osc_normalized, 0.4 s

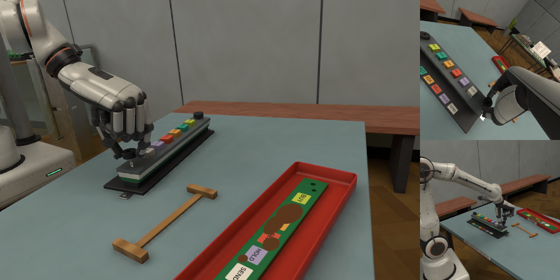R 546 114 941, 0 0 -100, 88 47 0, 13, tips 22 42 176, 22 90 177, 9 64 89, -14 60 80, -31 59 72. Base. Camera 1041 -253 1182, -56 74 -37, 82 57 -9

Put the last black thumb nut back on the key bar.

[-0.002, -0.001, -0.040, 0.000, 0.000, 0.000, 1.00, 0.000, 0.000, 0.000, 0.000, 0.000, 0.000, 0.000, 0.000, 0.000, 0.000, 0.000, 0.000, 0.000, 0.000, 0.000, 0.000, 0.000, 0.000]
